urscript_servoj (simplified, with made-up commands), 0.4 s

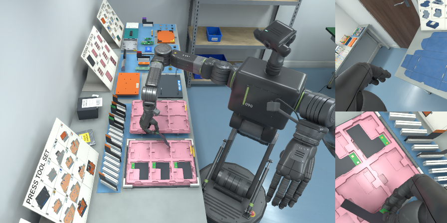R joints 98 90 -102 114 87 -77 63, 335 -403 112, -38 41 -83, 69 -47 -54, 0, tips 15 41 124, 23 52 126, 6 52 125, -10 43 56, -22 42 51. L joints 110 17 -52 56 56 -104 28, 607 166 487, 0 0 -100, -100 0 0, 96, tips 15 12 123, 21 -106 124, 4 -106 125, -13 -107 122, -28 -104 102. Torso joints 290. Base. Camera 1109 106 1095, -64 -37 -67, -53 85 4
right: servoj([1.7069, 1.5635, -1.7829, 1.9919, 1.5102, -1.3383, 1.1008])
right: rq_move(255)
right: set_thumb([0.015, 0.041, 0.124])
right: set_index([0.023, 0.052, 0.126])
right: set_middle([0.006, 0.052, 0.125])
right: set_ring([-0.010, 0.043, 0.056])
right: set_little([-0.022, 0.042, 0.051])
left: servoj([1.9150, 0.3052, -0.9066, 0.9771, 0.9743, -1.8084, 0.4867])
left: rq_move(0)
left: set_thumb([0.015, 0.012, 0.123])
left: set_index([0.021, -0.106, 0.124])
left: set_middle([0.004, -0.106, 0.125])
left: set_ring([-0.013, -0.107, 0.122])
left: set_little([-0.028, -0.104, 0.102])
set_torso([0.290])
set_base([0.000, 0.000, 0.0000])

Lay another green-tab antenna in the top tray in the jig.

right: servoj([1.7540, 1.4619, -1.9489, 2.0928, 1.6537, -1.3334, 1.5438])
right: set_thumb([0.016, 0.052, 0.120])
right: set_index([0.022, 0.046, 0.123])
right: set_middle([0.006, 0.047, 0.123])
right: set_ring([-0.011, 0.042, 0.057])
right: set_little([-0.021, 0.042, 0.050])
left: servoj([1.9106, 0.3061, -0.9071, 0.9812, 0.9742, -1.8073, 0.4891])
set_torso([0.291])
set_base([0.000, 0.000, 0.0002])
